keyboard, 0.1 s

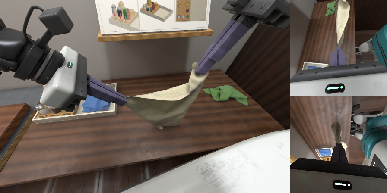R 149 160 240, -36 93 -5, -9 -9 -99, 2. L -71 241 198, 56 80 23, 32 4 -94, 2. Base. Head -19 49. Camera 1302, 0 75 66, 100 0 0

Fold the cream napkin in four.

R> d4 f2 s5 x2 L> r9 s5 k1 e1 j3 x2
